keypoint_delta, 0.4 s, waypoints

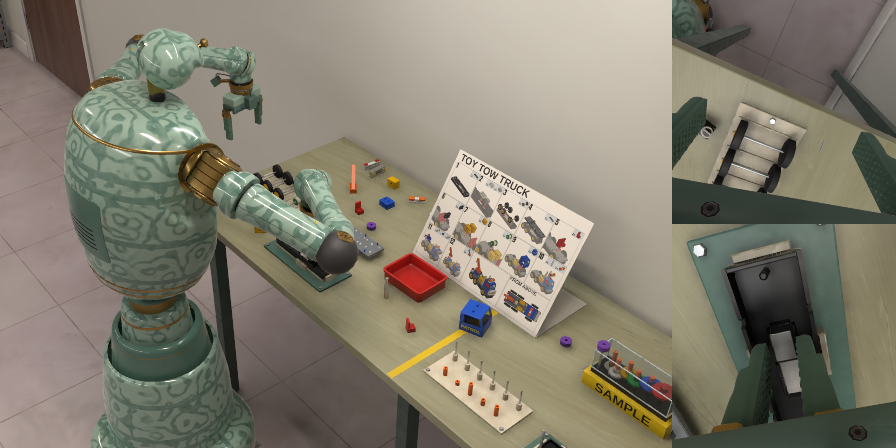R -58 1360 1765, 1 100 1, -78 1 -62, 20. L -274 1259 2237, 0 100 0, 63 0 78, 110. Base. Camera 1410, 0 58 81, 100 0 0

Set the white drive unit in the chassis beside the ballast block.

R552426496501500501501500501 L500500500
